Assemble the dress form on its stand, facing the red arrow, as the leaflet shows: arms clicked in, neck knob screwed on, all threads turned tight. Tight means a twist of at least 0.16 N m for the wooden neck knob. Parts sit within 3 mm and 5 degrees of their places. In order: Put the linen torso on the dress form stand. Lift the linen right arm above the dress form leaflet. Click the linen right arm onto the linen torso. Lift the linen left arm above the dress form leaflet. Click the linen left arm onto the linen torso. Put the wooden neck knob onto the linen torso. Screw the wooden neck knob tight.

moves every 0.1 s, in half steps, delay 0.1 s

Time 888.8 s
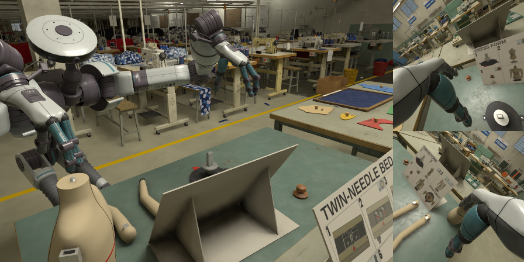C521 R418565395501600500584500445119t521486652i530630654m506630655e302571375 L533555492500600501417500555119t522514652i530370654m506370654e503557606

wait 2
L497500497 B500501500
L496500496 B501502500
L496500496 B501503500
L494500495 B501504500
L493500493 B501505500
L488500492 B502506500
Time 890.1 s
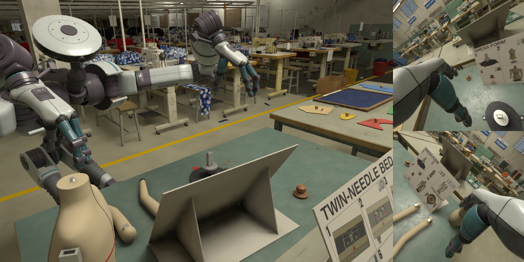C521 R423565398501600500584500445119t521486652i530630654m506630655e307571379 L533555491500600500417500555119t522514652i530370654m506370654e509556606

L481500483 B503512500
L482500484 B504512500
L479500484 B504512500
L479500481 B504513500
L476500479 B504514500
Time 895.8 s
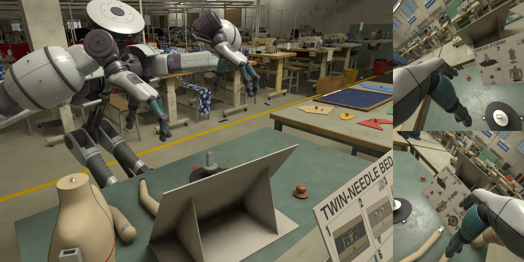C521 R464566434500600500584500446119t521486652i530630654m506630655e339556418 L533555491500600501417500555119t522514652i530370654m506370654e548540608

Re483468506 L501498499e496482510
R499498501e487476505 Le497486506
Re490482505 L500498500e497488506
Le499492504
hold
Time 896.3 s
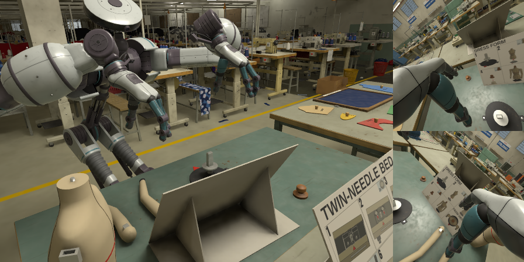C521 R464565434501600500584500445119t521486652i530630654m506630655e336550419 L533555491500600500417500555119t522514652i530370654m506370654e547536609

hold
hold
hold
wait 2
R500500503503500500500
R500500506506500500500
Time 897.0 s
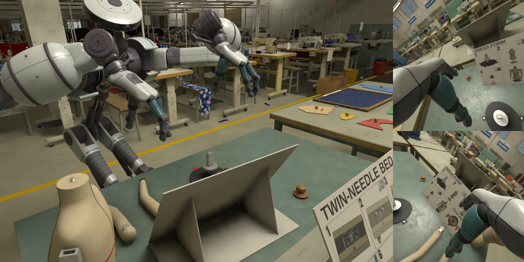C521 R464565434501600501584500445119t521486652i530630654m506630655e336550419 L533555491500600500417500555119t522514652i530370654m506370654e547536609

R503502508508502497500e493492502
R503504511511502497500
R504502517514502496500
R504504520520504496500
R505502524524504495500e489492503
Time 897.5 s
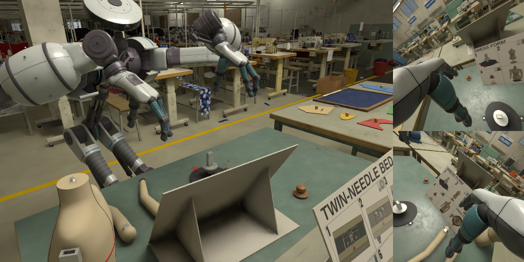C521 R465566438503599511583504444119t521486652i530630654m506630655e335549419 L533555491500600500417500555119t522514652i530370654m506370654e547536610

R507502525525506493500e486492504
R507500528528506493500e490490505
R506498532532508494500e486496504
R507494534535510494500e483494504
R509492535539512492500e482492505
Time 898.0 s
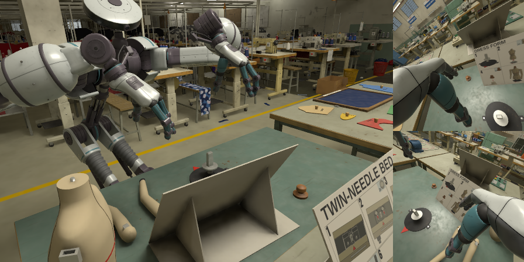C521 R467566446509593535580514442119t521486652i530630654m506630655e332547420 L533555491500600500417500555119t522514652i530370654m506370654e547536609

R509484535544514494500e482492505
R509478535546516493500e483490506
R510474531549518493500
R511468529554520495500
R511464526558522496500
